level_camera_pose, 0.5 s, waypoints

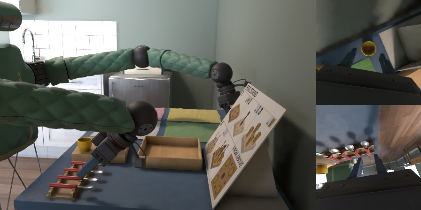R -187 343 739, -70 71 7, -10 0 -99, 34. L 325 326 1166, 31 91 -28, -67 0 -74, 67. Base. Camera 419, 0 22 98, 100 -2 0
R453586435430571507490500401034 L581582541531591472433500426067 B500500500

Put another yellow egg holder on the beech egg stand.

L585593538531591471432500426067
